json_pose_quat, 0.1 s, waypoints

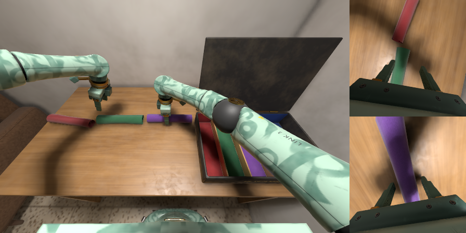R 581 40 32, 0 0 -100, -100 2 0, 68. L 599 368 120, 1 35 -94, 100 -1 0, 66. Base. Head 0 50. Camera 167 0 530, 64 0 -77, 0 -100 0
{"right": {"position": [0.581, 0.040, 0.032], "rotation": [0.002, 0.699, -0.715, 0.001], "gripper": 0.068}, "left": {"position": [0.599, 0.368, 0.120], "rotation": [0.125, -0.699, -0.692, -0.129], "gripper": 0.066}, "base": [0.000, 0.000, 0.000], "head": [-0.001, 0.872]}

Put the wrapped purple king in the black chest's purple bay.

{"right": {"position": [0.581, 0.040, 0.020], "rotation": [0.001, 0.698, -0.716, 0.002]}, "left": {"position": [0.600, 0.367, 0.120], "rotation": [0.127, -0.700, -0.691, -0.129]}, "head": [-0.004, 0.872]}
